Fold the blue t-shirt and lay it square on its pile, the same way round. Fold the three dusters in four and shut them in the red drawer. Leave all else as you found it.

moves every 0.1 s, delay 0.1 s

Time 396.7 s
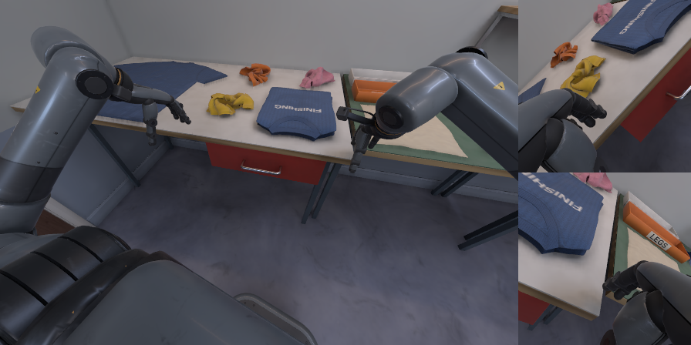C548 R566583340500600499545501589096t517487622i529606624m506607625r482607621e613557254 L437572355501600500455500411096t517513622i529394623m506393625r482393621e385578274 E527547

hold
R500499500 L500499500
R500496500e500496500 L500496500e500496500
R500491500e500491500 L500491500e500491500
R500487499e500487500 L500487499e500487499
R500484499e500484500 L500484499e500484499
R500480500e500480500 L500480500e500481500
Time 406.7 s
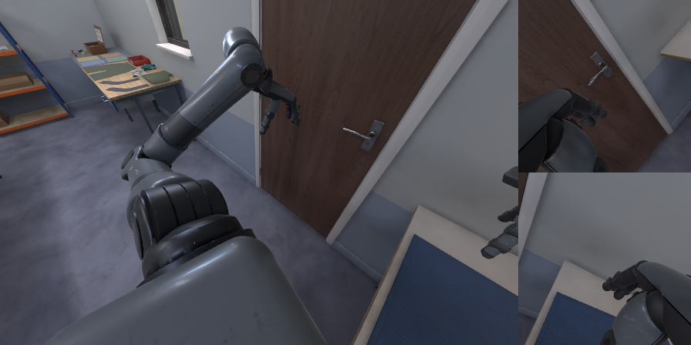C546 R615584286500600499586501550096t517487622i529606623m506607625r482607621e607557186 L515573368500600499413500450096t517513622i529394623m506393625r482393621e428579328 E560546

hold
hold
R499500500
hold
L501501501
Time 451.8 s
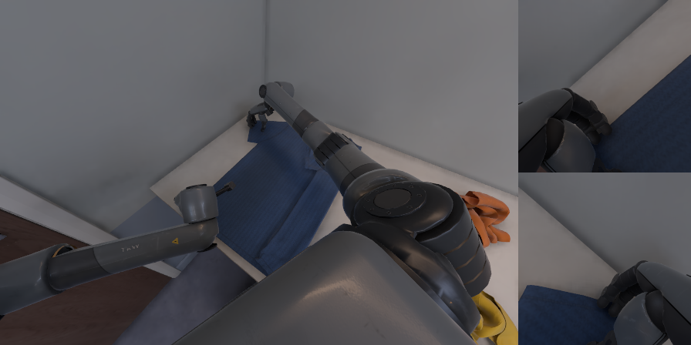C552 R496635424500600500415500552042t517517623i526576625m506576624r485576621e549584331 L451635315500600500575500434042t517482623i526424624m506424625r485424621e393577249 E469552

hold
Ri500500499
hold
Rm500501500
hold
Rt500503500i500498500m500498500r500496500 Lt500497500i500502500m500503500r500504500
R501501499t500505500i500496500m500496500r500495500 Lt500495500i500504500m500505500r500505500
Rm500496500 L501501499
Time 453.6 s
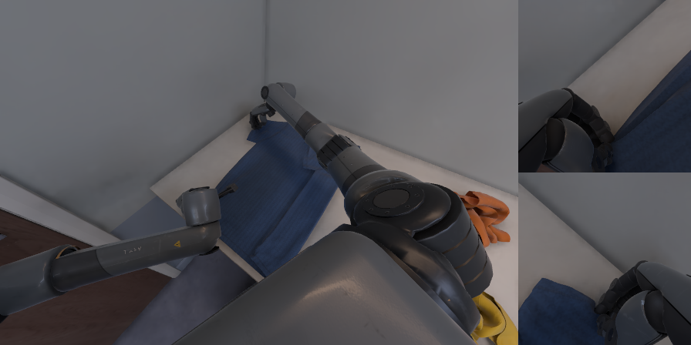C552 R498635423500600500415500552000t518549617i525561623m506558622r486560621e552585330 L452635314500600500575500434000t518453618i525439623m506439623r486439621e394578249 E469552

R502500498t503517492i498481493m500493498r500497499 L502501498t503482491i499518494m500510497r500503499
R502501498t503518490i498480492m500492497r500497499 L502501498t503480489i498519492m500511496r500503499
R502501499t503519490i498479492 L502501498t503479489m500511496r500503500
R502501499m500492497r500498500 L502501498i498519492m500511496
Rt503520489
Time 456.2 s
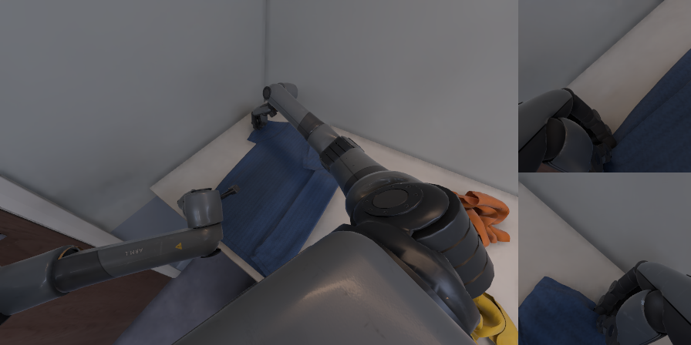C552 R499635422500600500415500552000t517549619i525560625m506555624r487551621e554586329 L453635313500600500575500434000t516452619i524444625m506443625r487449621e394578249 E469552

Lr500501500
Lm500514493
Lt506474485
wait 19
Rt504523487
hold
hold
hold
hold
hold
hold
hold
hold
hold
hold
hold
hold
R503488498500501500500 L500498500
R506475496500502500500 L501493499
R508468495500502500500 L501489498
R508469493500502500500 L502489498
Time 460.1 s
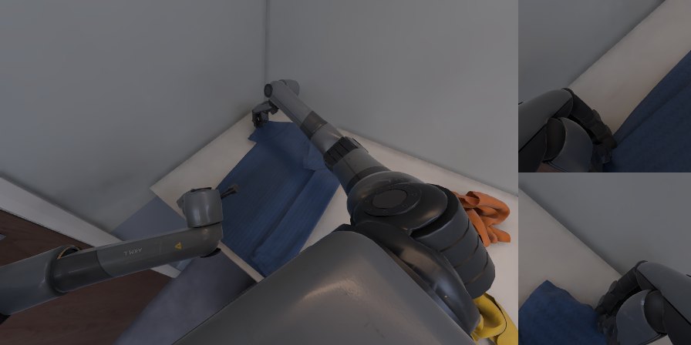C552 R501630421500600500416500554000t517549619i525560625m506555624r487551621e557586328 L454633312500600500575500434000t515452620i524445624m506443625r487450621e394578249 E469552

R509472493500502500500 L502490499
R510474493500502500500 L502491499
R512476492500503501500 L502492498
R513477490501503502500 L503492497
R514479489502502502500 L504493497
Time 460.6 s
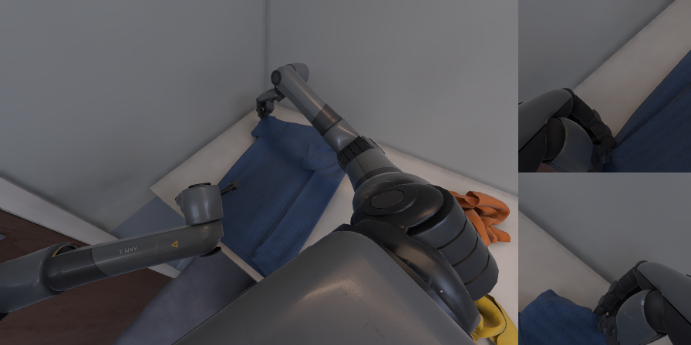C552 R506615417499600500418499557000t517549619i525560625m506555624r487551621e565584326 L455628312500600500575500434000t515452620i524445624m506443625r487450621e394577250 E469552

R515480489502502502500 L504493497
R516481488501502502500 L504494497
R516482487501502502500 L505494497e502496505
R518483486501502503500 L506495497e501492506
R519485486502502503500 L506495496e501491506
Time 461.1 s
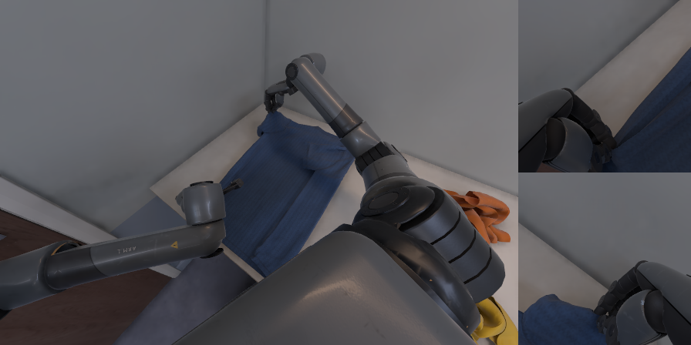C552 R514604411495600504421494561000t517549619i525560625m506555624r487551621e576585321 L457625310500600500575500434000t515452620i524445624m506443625r487450621e395576251 E469552

R521485484502503503500 L506495495e501492506
R523486482503504503500 L507496495e502492507
R525487481503505504500 L508496495e502492507
R527488480503505504500 L508496494e503492507
R527491480503505504500 L508497494e503493507
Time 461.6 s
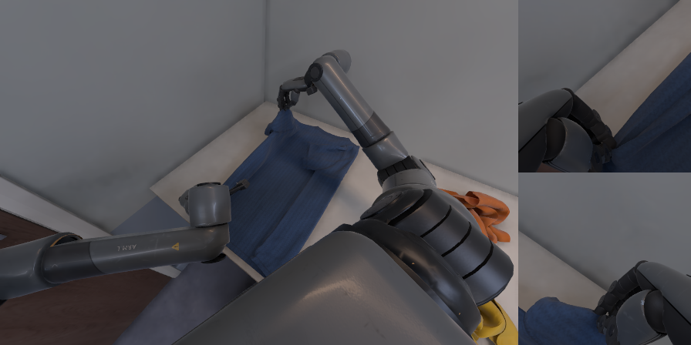C552 R526596402489599510426486565000t517549619i525560625m506555624r487551621e588587311 L461622308500600500575500434000t515452620i524445624m506443625r487450621e396572255 E469552

R526494480503504504500 L508498494e504492508
R524499481504504504500 L507500495500501501500e503492507
R523504483504504503500 L506501496e505493507
R522509483504503503500 L506503496501500501500e503494506
R522513483504503504500 L505504496e504494506
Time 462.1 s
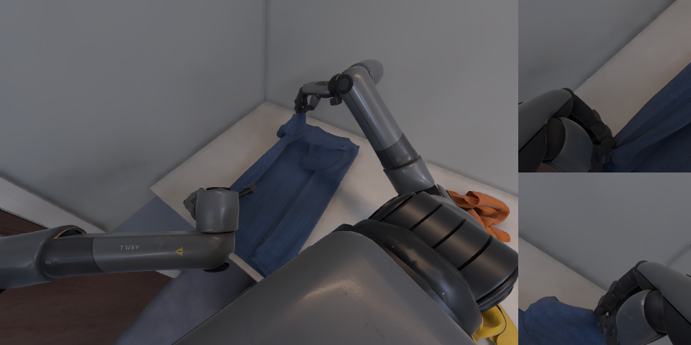C552 R539594392483597518433475570000t517549619i525560625m506555624r487551621e595593295 L465622305499600500575501434000t515452620i524445624m506443625r487450621e398568259 E469552

R521516484504503504500 L505504496e504493506
R520517485504503503500 L505504496500500501500e505493507
R519519485504504503500 L504505497501500501500e505492507
R519520485503504504500 L503506497501500501500e505494506
R518520486503503504500 L504505497501500501500e505498505
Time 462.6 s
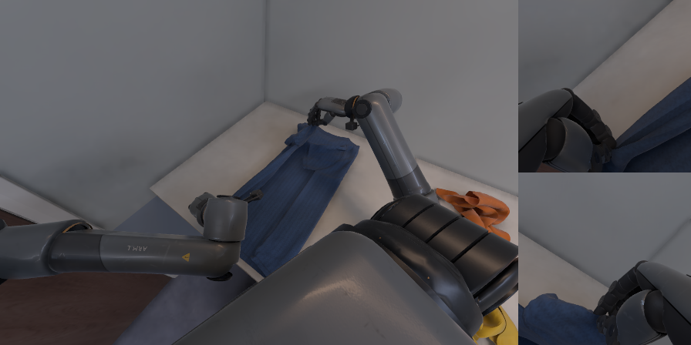C552 R550602384478594527439465571000t517549619i525560625m506555624r487551621e596602276 L467624303498600502575503434000t515452620i524445624m506443625r487450621e400564262 E469552

R517521487504502503500 L504505497501500501500
R517523487504502502500 L503506497501500501500
R516526487503502502500 L503506497501500501500
R515528488503502503500 L503507497501500501500
R515529489503502503500 L503507498501500502500
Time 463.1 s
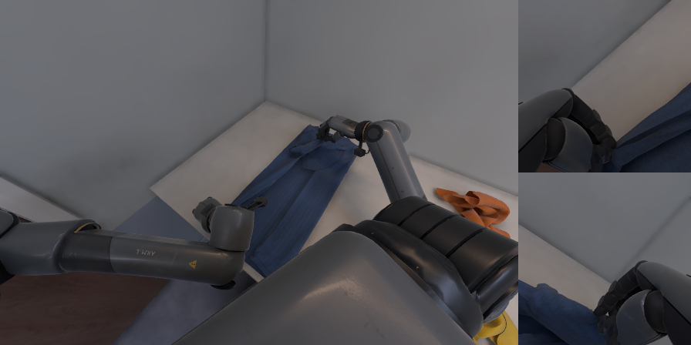C552 R559614377474590534445457571000t517549619i525559625m506555624r487551621e593607260 L469627302496600504575506434000t515452620i524445624m506443625r487450621e403565264 E469552

R514531489503503503500 L503507498
R513530490503503502500m500490495 L503507498501500501500
R508519494502501501500
R502506498m500489495
R500501500500500500500
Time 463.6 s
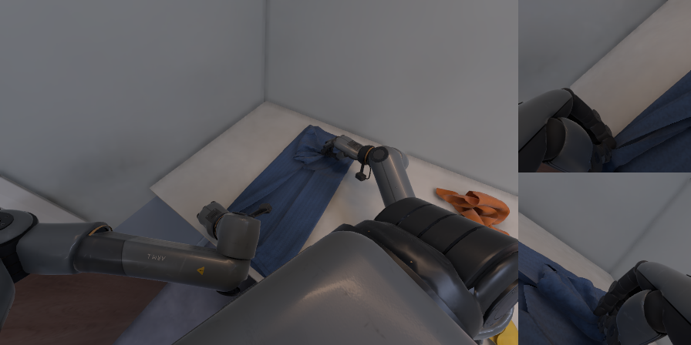C552 R566628372471587541450450571000t516550619i525559625m506555624r487551621e587610250 L470631301494600506575509434000t515452620i524445624m506443625r487450621e405567266 E469552

Ri498477490
Rr500499500
Rt506523486
Ri498476489 Lr500501500
Rt506524486
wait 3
R500499500t505520489i498479491m500491495r500502501 L501500499
Rt503503498i499491496m500500498r499509501 L501500499499500499500
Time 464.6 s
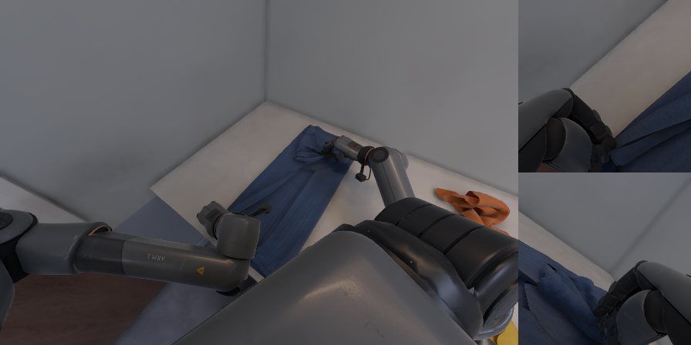C552 R566629372471587540450450571000t516549619i525559625m506555624r487550621e587610250 L470631301494600506575508434000t514451620i524445624m506443625r487451621e405567266 E469552

R500499500t501483503i501505499m500511500r499513501 L502500498498500498500
R500498500t501475504i501510499m500514500r499516500 L502500498498500497500
R501498499t501474504i501511500m500512501 L502499498498500497500
R501498499t500487502i501507501 L502499498498500498500
R500497499t500497500i500502500 L503500498498500498500
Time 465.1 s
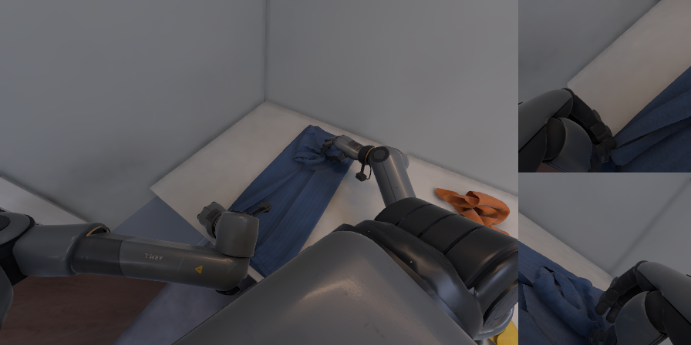C552 R566628372471587541450450571024t517527623i525567624m506568624r486567621e588610250 L471630300497600503575504434000t514451620i524445624m506443625r487451621e404567265 E469552

R500497499t500501500 L504500498498500498500
R500496500497499498500i500499500 L503500498497500497500
R500494500494499496500 L503500497497500497500
R500491499493499495500 L502500497497500497500
R500489498493499495500 L503500498497500496500
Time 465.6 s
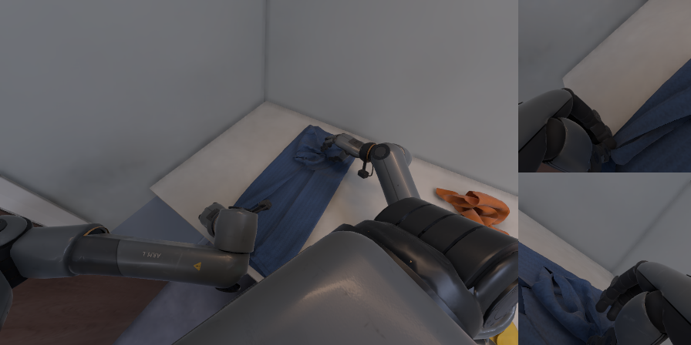C552 R567626372473589536448455572029t517524623i526569625m506569625r485569621e590609251 L473630299502600498575497434000t514451620i524445624m506443625r487451621e404568264 E469552

R500488498493499495500 L504500498497500496500
R500487498493499495500 L504501497497500497500
R500485498493499495500 L503501497497500497500e499499499
R500485498494499495500 L503500497497500497500
R500491499496499497500 L502500498498500498500
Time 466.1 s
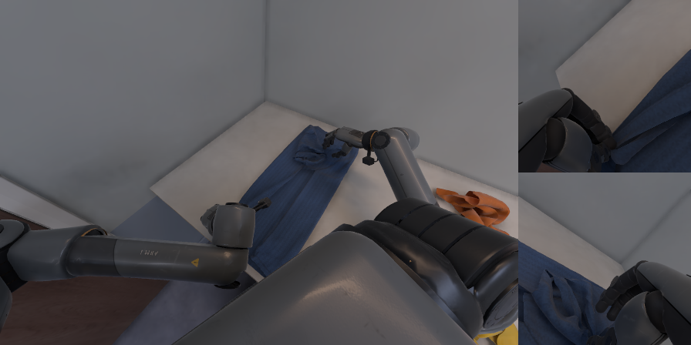C552 R567620370481595524443470576029t517524624i526569625m506570625r485569621e596604256 L475631297508599493574489434000t514451620i524445624m506443626r487451621e403569263 E469552

hold
R500499500500500500500
hold
hold
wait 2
L497496502502500502500
